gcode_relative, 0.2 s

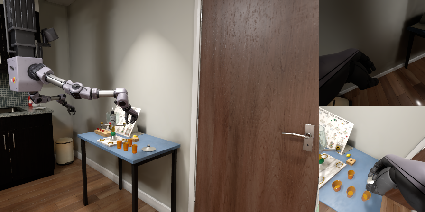R 468 -705 236, 4 26 -96, 100 2 4, 19, tips 14 30 125, 22 64 125, 5 63 125, -11 40 66, -27 38 60. L 569 502 132, -1 -26 -97, -100 2 0, 22, tips 15 -28 125, 22 -66 125, 5 -65 125, -11 -40 66, -27 -38 60. Base. Camera -460 -1868 557, 73 67 -13, 68 -73 1

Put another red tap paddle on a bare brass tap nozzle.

T1 G91 G1 X0.0 Y0.0 Z0.0 A0.0 B0.0 C0.0 S18.9
T2 G91 G1 X0.0 Y0.0 Z0.0 A0.0 B0.0 C0.0 S22.0
M100 (base) 2.5 -56.4 0.1
